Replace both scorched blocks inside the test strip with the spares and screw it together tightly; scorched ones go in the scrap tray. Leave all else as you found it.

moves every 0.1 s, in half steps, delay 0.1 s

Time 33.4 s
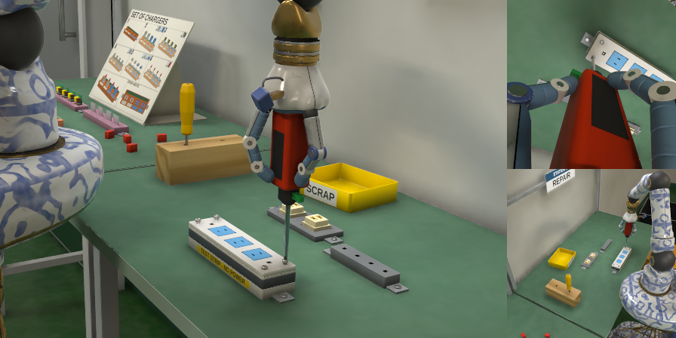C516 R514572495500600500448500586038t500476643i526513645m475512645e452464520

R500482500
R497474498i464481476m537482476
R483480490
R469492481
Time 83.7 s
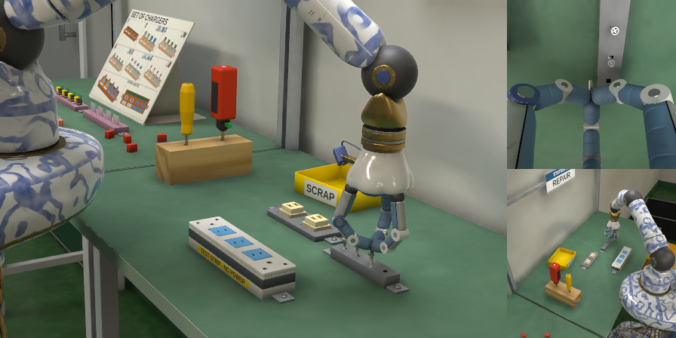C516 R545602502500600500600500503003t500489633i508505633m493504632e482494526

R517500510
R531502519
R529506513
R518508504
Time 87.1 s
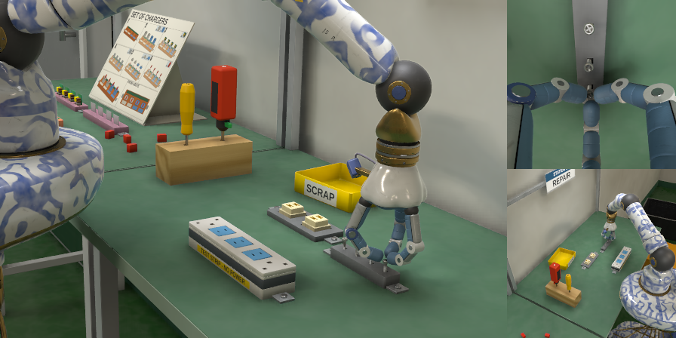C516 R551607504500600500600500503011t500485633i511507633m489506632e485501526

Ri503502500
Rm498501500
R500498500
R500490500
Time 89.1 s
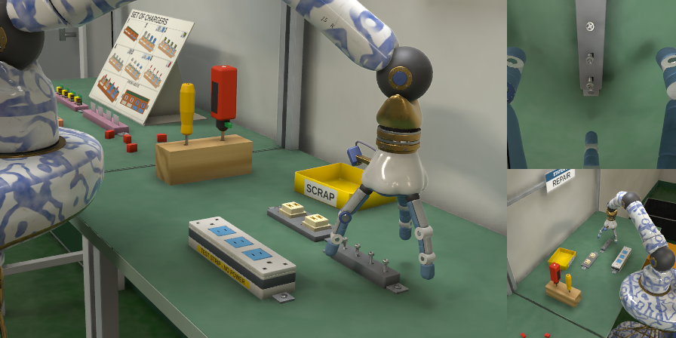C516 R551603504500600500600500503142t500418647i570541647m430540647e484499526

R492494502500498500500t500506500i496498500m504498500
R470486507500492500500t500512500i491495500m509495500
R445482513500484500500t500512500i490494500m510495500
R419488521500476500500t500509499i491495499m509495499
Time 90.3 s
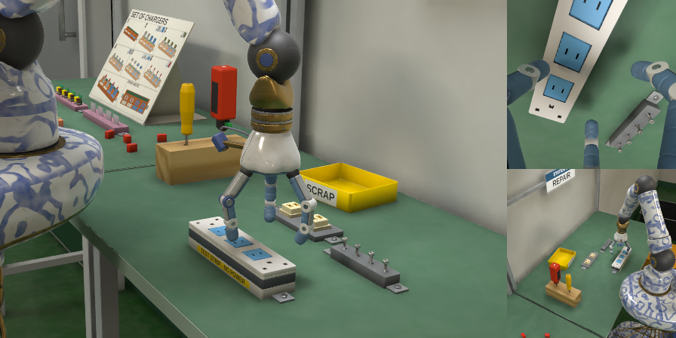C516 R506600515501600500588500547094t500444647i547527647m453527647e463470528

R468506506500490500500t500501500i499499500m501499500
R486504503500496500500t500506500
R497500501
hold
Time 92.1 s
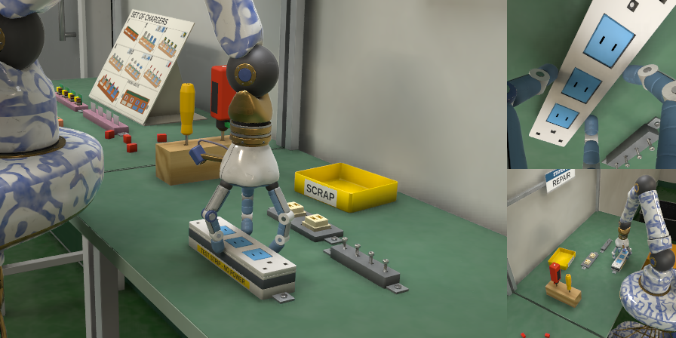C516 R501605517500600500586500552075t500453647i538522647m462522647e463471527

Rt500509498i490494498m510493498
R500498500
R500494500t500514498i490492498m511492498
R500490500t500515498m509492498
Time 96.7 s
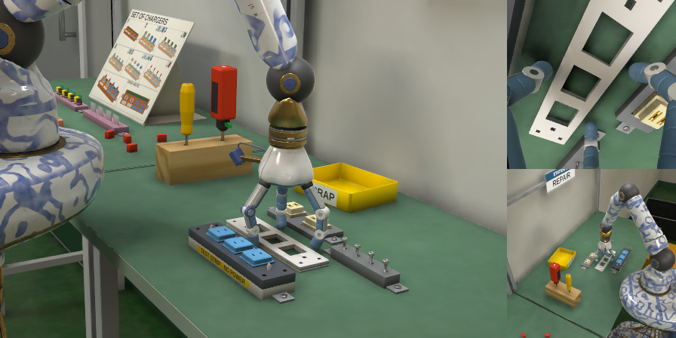C516 R515611540500600500586500552094t500446646i545526646m448529646e472480542

R494434487m506498500
R480444467m506497500
R460470438
R450490420
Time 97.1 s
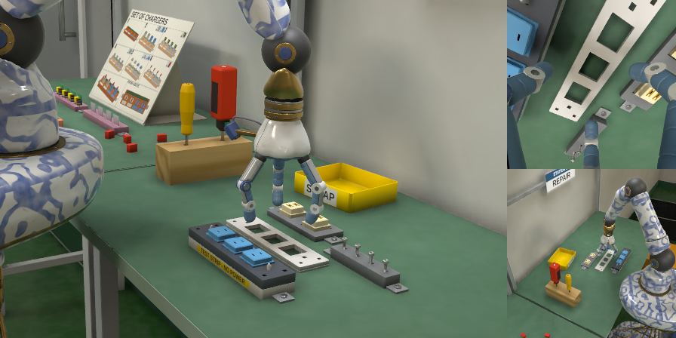C516 R512599535500600500586500552090t500447647i545526646m453527646e465472540

R449498418
R457504432
R469512451
R481522470
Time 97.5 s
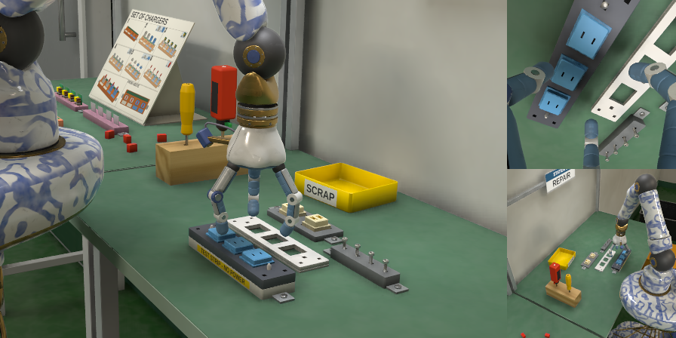C516 R502600519500600500586500552089t500447647i545526646m454526646e460468530

R491530488
R499534497
R500536500
R500528500
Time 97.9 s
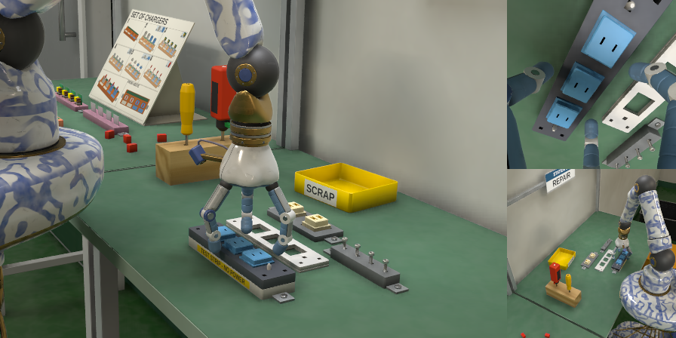C516 R501606517500600500586500552089t500447647i545526646m454526646e463471527

hold
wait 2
R500500500
Rt500503500i498498500m503499500
Rt500508500i493495500m508496500
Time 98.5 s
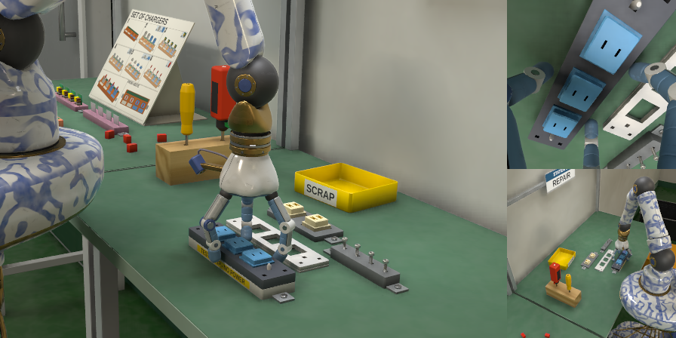C516 R500609517500600500586500552089t500447647i545526646m454526646e466473527

Rt500504500i498499500m502499500
Rt500504500i494497500m506496500
Rt500507499i491495499m509495499
Rt500510499i487492498m513492498
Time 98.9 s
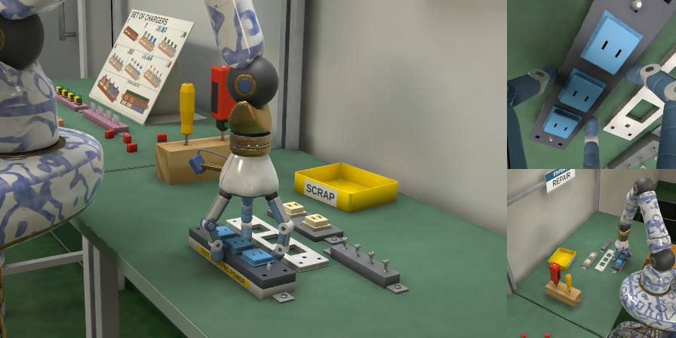C516 R500609517500600500586500552077t500453647i540523646m460523646e466473527

hold
R500496500t500514498i489492498m510492498
R500492500i491492498
R500488500i493492498m507492498
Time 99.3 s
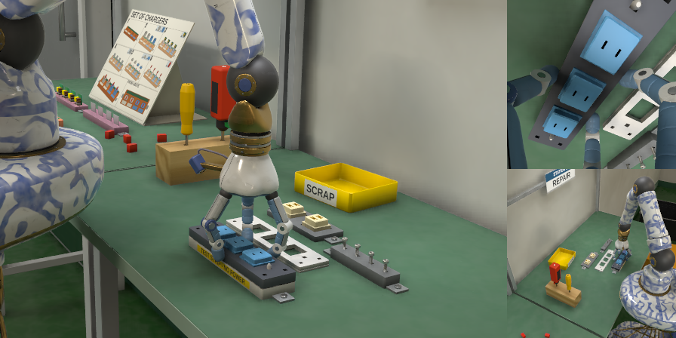C516 R500608517500600500586500552067t500454647i532521646m467521646e466473527

R500486500i494491498m507491498
R500484500
R500482500
Ri495490498m505490498
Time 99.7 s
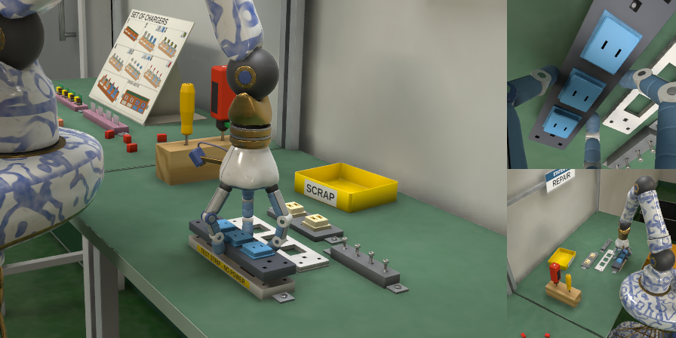C516 R500605517500600500586500552067t500454647i532521646m467521646e464471527

R500496500
hold
hold
R500488500
R501478503i496490499m504490499
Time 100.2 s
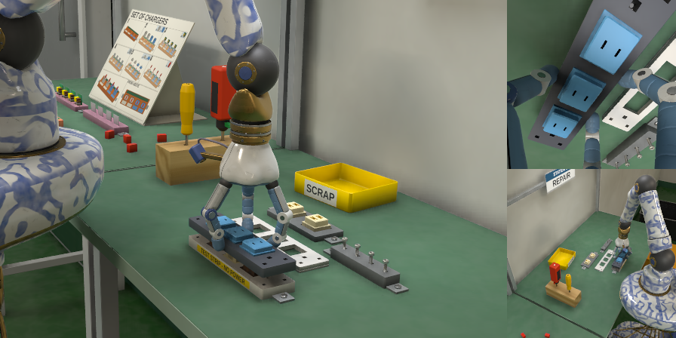C516 R500605517500600500586500552067t500454647i532521646m467521646e463470527

R508472514
R518474528
R530484544
R534494556i497490498m504490498
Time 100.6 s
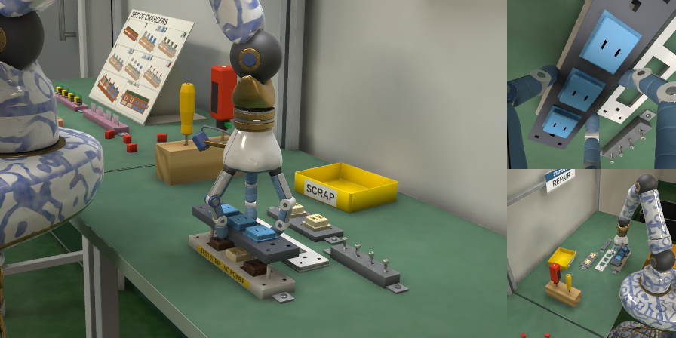C516 R502600519500600500586500552067t500454647i533520646m467520646e460468530

R537500562
R537500562
R535504559
R533512550
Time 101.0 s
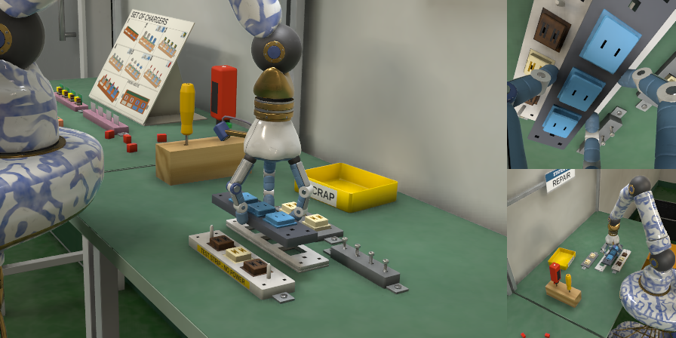C516 R510599532500600500586501552067t500453647i533520646m467520646e463470537

R520526533
R509538515
R502542504
R500538500
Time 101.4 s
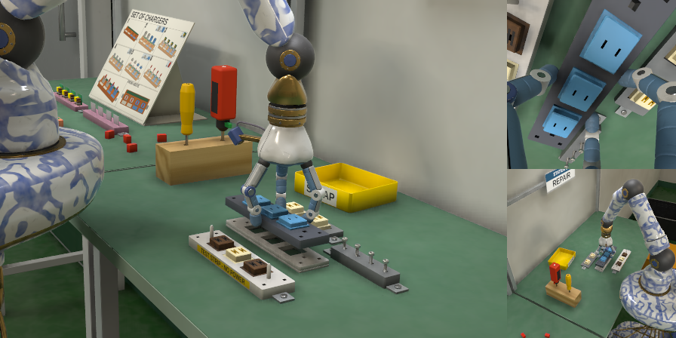C516 R514604539500600500586501552067t500453647i533520646m467520646e468475542

R500526500
R500512500
hold
hold
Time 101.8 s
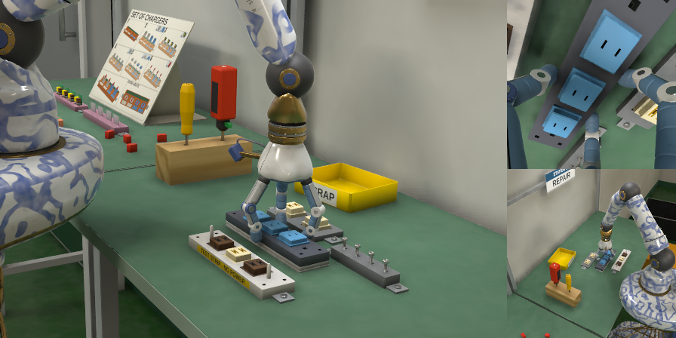C516 R515610540500600500586500552067t500453647i533520646m467520646e471479541

hold
R500500500t500507499i498495499m502495499
Rt500499500i499500500m500500501
Ri501500500m499500500
Rt500499500i502501500m498501500
Rt500499500i503501500m498501500
Rt500498500i503501500m497501500
Rt500495500i509504500m492504500
Rt500496500m493503500
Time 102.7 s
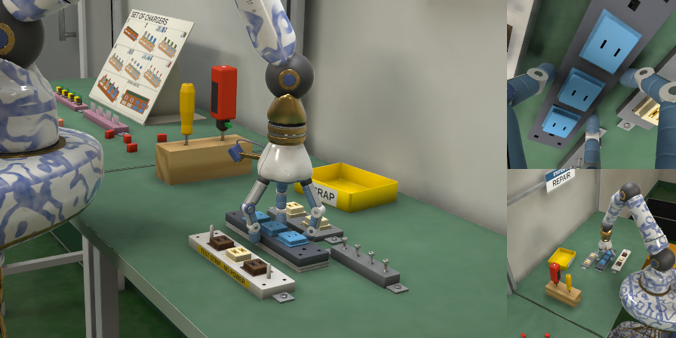C516 R515610540500600500586500552072t500450647i535522646m465522646e471479541

Rt500499500
Rt500503500i503501500
R500492500t500504500
R500476500m499500500
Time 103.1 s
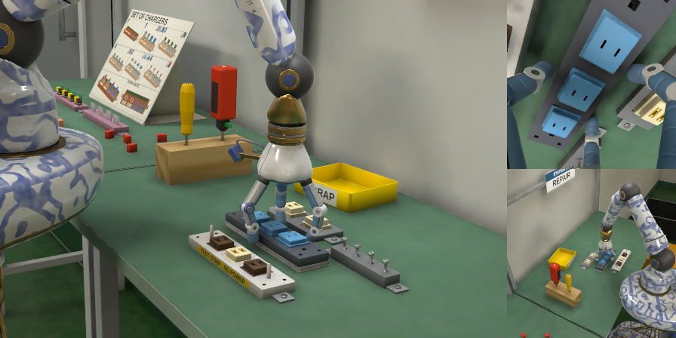C516 R515610540500600500586500552084t500448647i542525646m458525646e471479541

R498468499
R498468499
R500478500
hold
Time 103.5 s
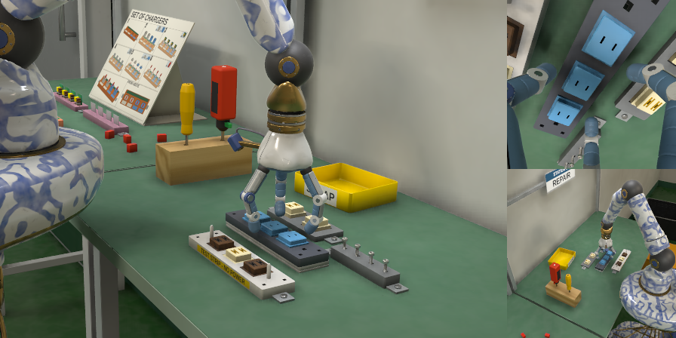C516 R514605539500600500586500552083t500450647i543525646m458525646e468475541

hold
hold
R485486491t500506500i495497500m505497500
R466474479t500511500i490494500m510494500
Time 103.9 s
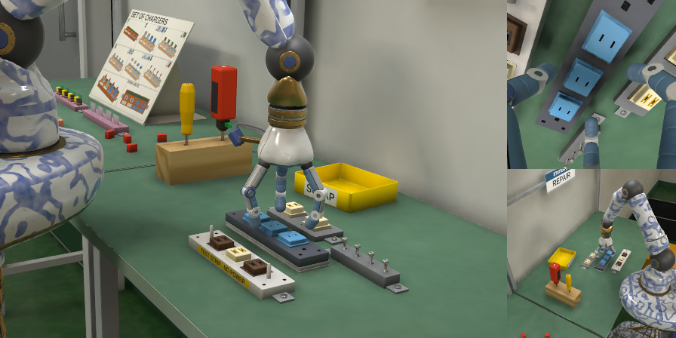C516 R515604540500600500586500552083t500450647i543525646m458525646e467474541

R441480466t500512500i490494500m510494500
R424492459t500512500i490494500m510494500
R421498457t500502500i499499500m502499500
R430502462t500505499i494496499m507496499
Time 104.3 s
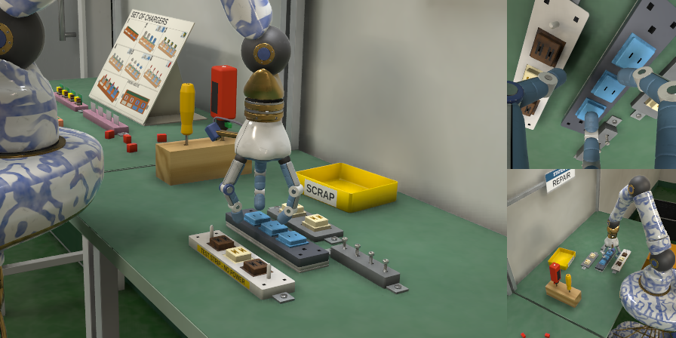C516 R503600533500600500586500552059t500463647i533519646m467519647e461468537

R451512473t500504500i497498500m503498500
R473520483m504498500
R490516494t500501500m501500500
Rt500505499i494497499m506496499
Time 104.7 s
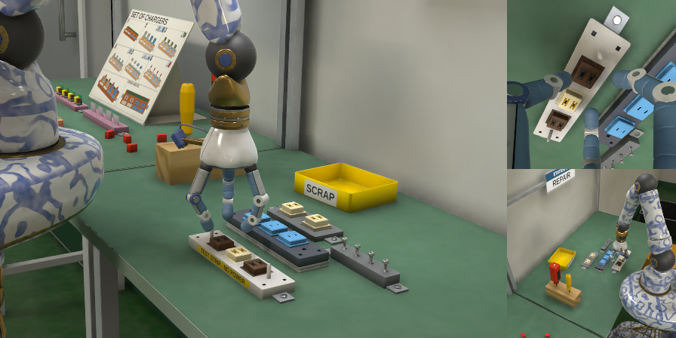C516 R493602527500600500586500552049t500468647i529517646m472516646e458466533

R500500500t500501500i499499500m501499500
Rt500503499i497499499m503498499
Rt500498501i501501501m498501501
R500508500
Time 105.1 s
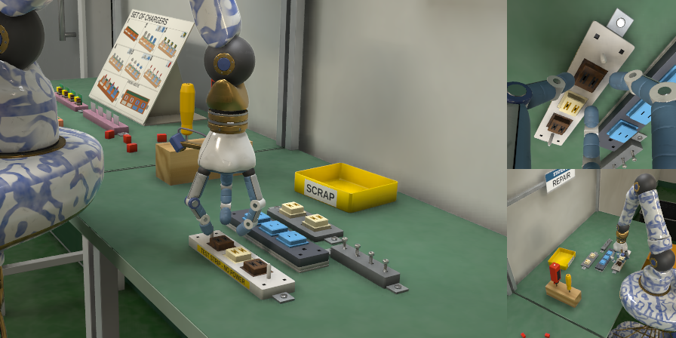C516 R492603527500600500586500552042t500471646i526515646m475514646e459466533

R499518502
R501520503t500499500
R500518500
R500516500
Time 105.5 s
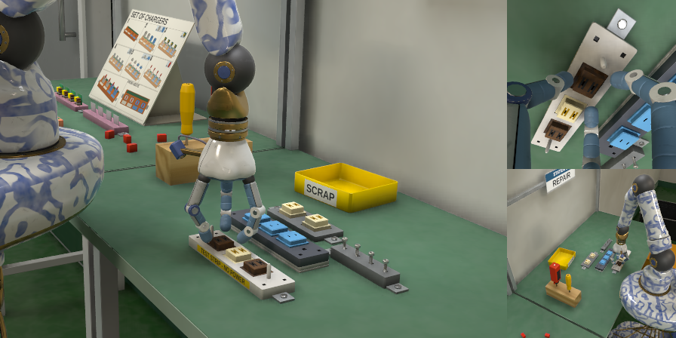C516 R492607527500600500586500552046t500469647i527516647m474515647e461468533

R500514500
R500508500
hold
Rm499501500
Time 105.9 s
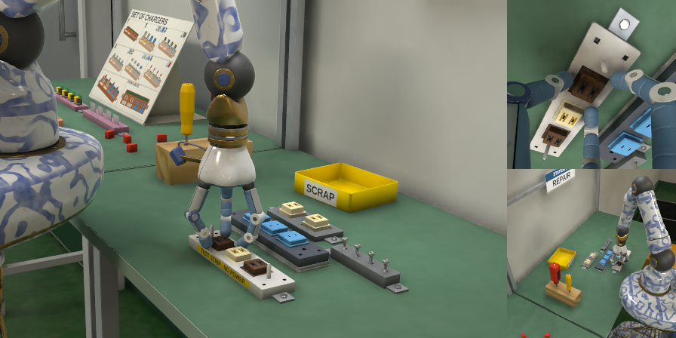C516 R492609527500600500586500552046t500469647i527516647m474515647e463470532

Ri500499500
Rt500503500i497498500m502499500
Rt500506500i493495500m504498500
Ri496497500m505497500
Rt500506500i496497500
Rt500505500i501500500m504498500
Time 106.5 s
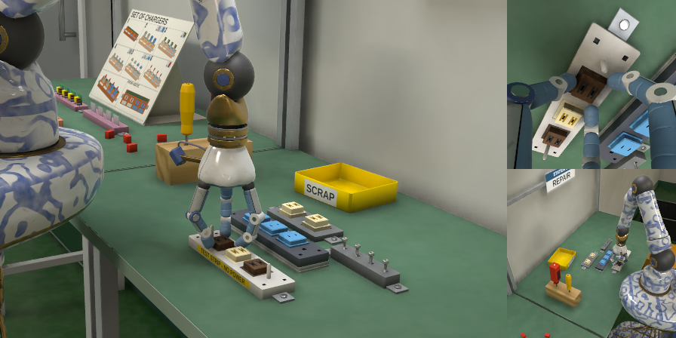C516 R492609527500600500586500552038t500474647i524514647m476513646e463470532

Rt500501500m504498501
Rt500503498i496497498m503499499
Rt500506497i491494496m506496497
Rt500510496i487493495m509494495
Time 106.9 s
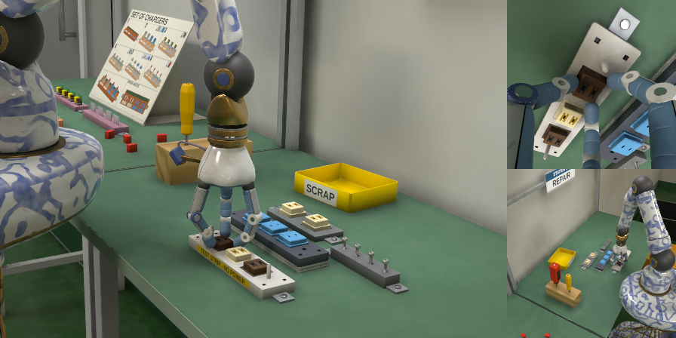C516 R492609527500600500586500552034t500476647i523513646m480512646e463470532

Ri490494497
Rt500506498i494497498m505496498
R500492500
R500482500i495496498
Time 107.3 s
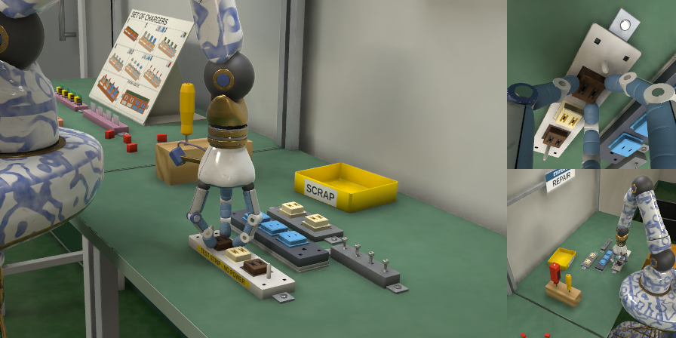C516 R492609527500600500586500552032t500477646i521513646m480511646e463470532

R500474500
R501470503
R508458510
R518452520
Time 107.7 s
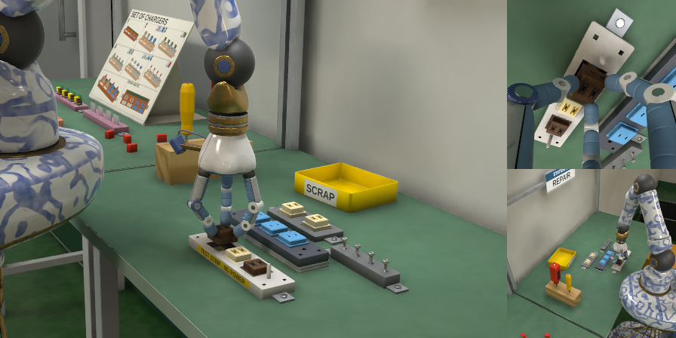C516 R492603527500600500586500552032t500477646i522512646m480511646e459467533

R535462542
R552476565
R562490580
R566498584
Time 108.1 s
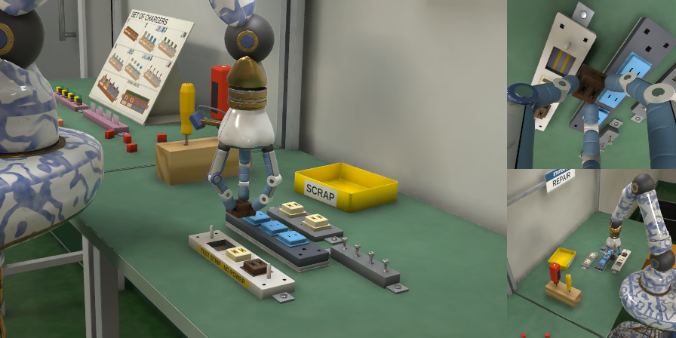C516 R501596538500600500586500552032t500477646i522512646m480511646e456464539

R567502586
R570502585
R568500584t500507498i493494497m507494497
R567498586t500508497i492494496m508494496
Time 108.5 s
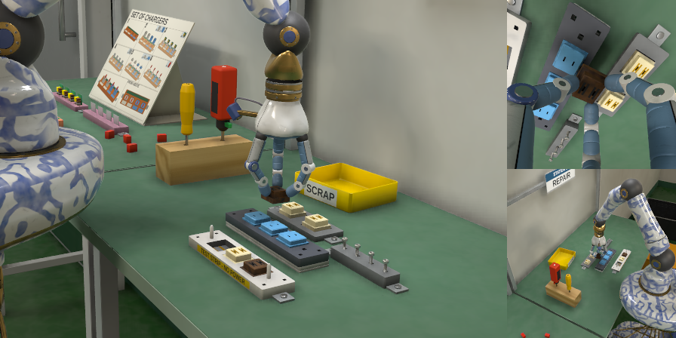C516 R515596556499600500586501552032t500477646i522512646m480511646e462470549

R566500584t500507498i493495497m507494497
R567500586t500506498i494496498m505495498
R567500583t500507497i493495497m506495497
R568500584t500509497i492494497m508494496
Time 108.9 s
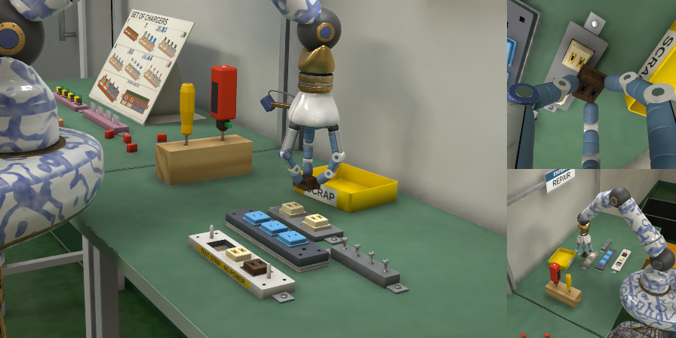C516 R529596574499600500586501552032t500476647i522512646m480511646e468479558

R567502583i491494496
R565502582
R558500573
R552500565
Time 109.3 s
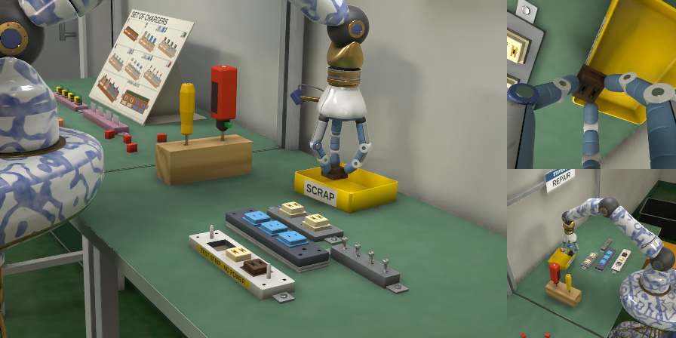C516 R543596591499600500586501552031t500477647i521512646m480511646e475493566

R540506546
R526510530
R512508514t500507497i493494497m506495497
R504502505t500506497i494495497m505496497
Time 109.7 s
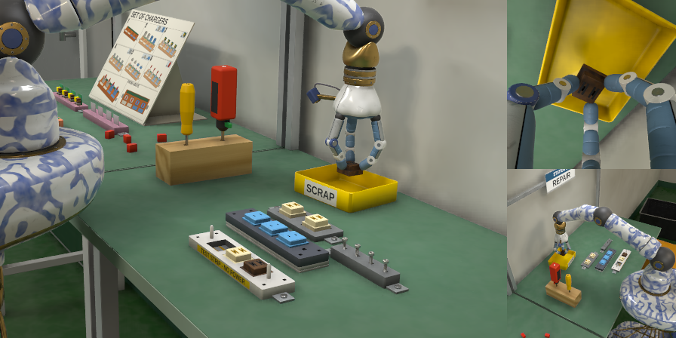C516 R550597600499600500586501552031t500477647i521512646m480511646e480506571

Rt500506498i495495498m505496498
hold
R498500503
R487498518
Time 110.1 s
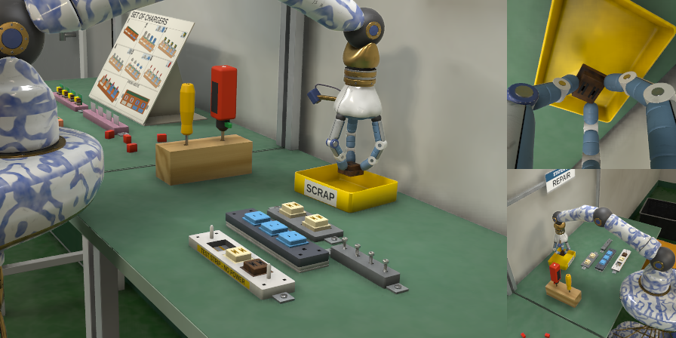C516 R550597601500600500586500552032t500476647i522512646m480511646e480507571

R476500532
R476512532
R481526524
R490536513
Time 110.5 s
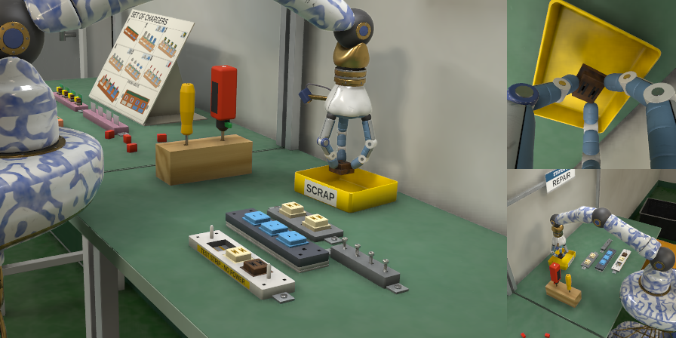C516 R546599606500600500586500552032t500476647i522512646m480511646e478506574

R495540504
R500534500
R501526498
R500518500
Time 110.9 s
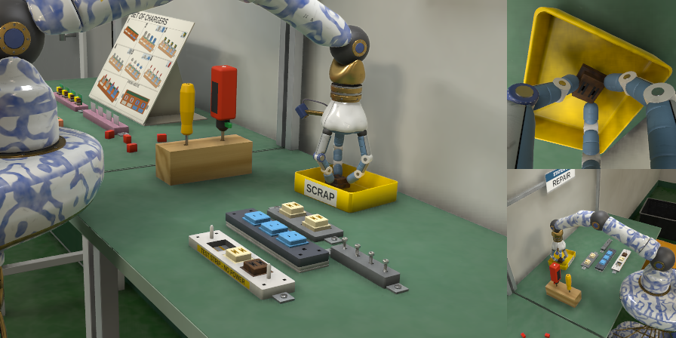C516 R545607607500600500586500552032t500476647i522512646m480511646e479510575

R498514499
R500508500
R500502500
Rt500508497i493495497m505495497
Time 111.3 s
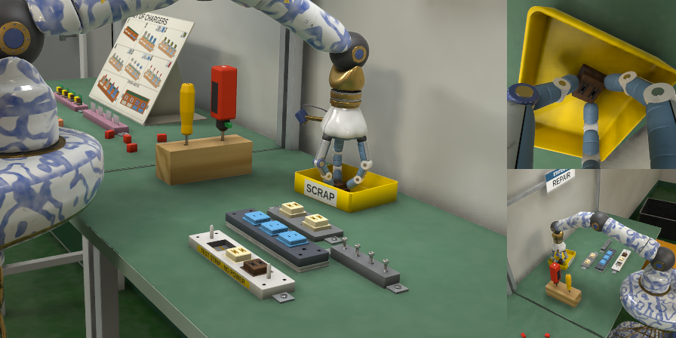C516 R545609607500600500586500552031t500476647i522512646m480510646e479511576

Ri492494497m506494497
Rt500507497i494495497m505495497
Rt500502499i498499499m502499499
Rt500499500i501500500m500501500
Rt500499500i501501500m499501500
Rt500498500i502501500m498501500
Rt500497500i502501500m498501500
Rt500494500i505503500m495503500
Ri503502501
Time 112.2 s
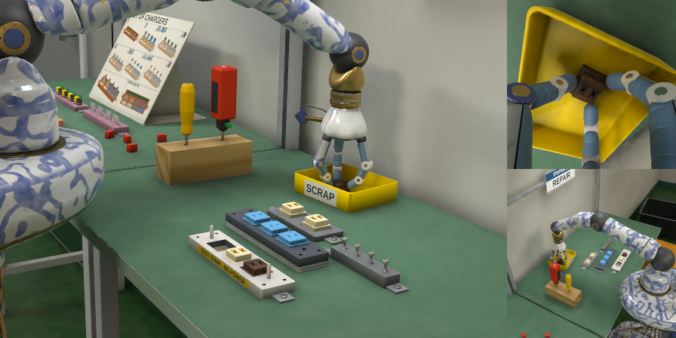C516 R545609607500600500586500552038t500473647i524513646m478512646e479511576

Rt500497500m496503501
hold
R500496500
R500480500
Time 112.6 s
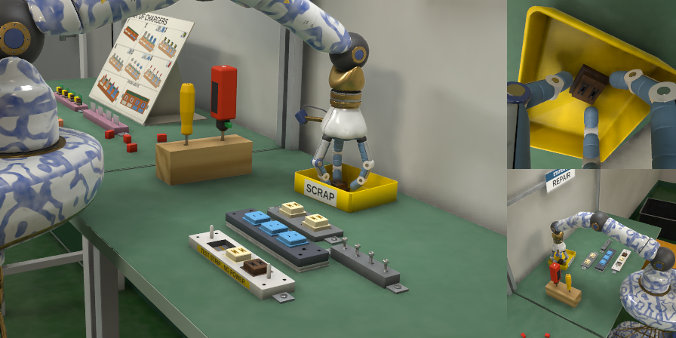C516 R545609607500600500586500552046t500469647i527515647m473515647e479511576

R500464500
R498456496
R493460489
R477476465
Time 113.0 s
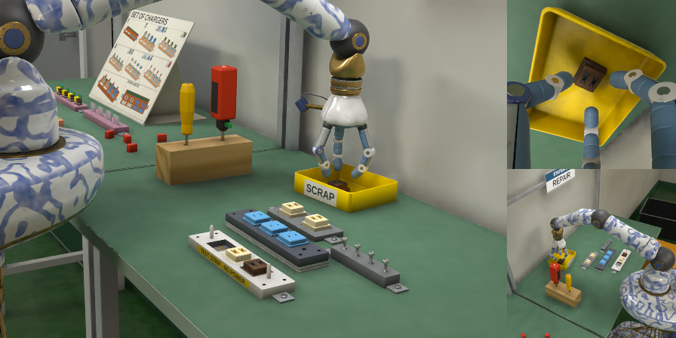C516 R545602607500600500586500552046t500469647i527515647m473515647e478507575

R460490443
R448496424
R441498412
R438498410
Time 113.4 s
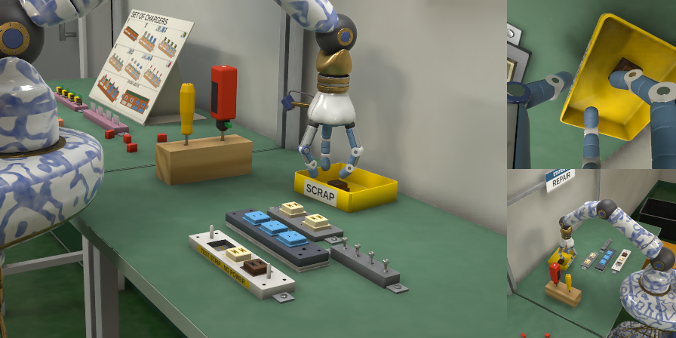C516 R537600594501600501586499552046t500469647i527515647m473515647e474494570

R438498410
R444500419
R455502432
R468512452
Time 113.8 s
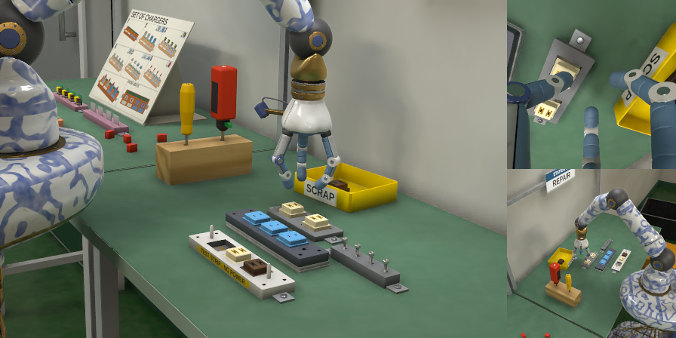C516 R524600576501600501586499552046t500469647i527515647m473515647e469481561

R481522474
R492518490
hold
hold
